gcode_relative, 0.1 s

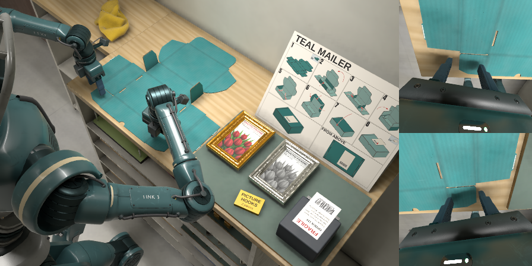R 422 -113 25, 0 6 -100, 11 -99 -6, 60. L 426 209 29, 0 -8 -100, -14 -99 8, 60. Base. Camera -59 -721 1124, 42 40 -81, 67 -74 -1

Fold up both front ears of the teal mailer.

T1 G91 G1 X-0.3 Y-1.7 Z-7.1
T2 G91 G1 X-1.2 Y-3.4 Z-8.0 A0.4 B0.3 C0.0 S60.4
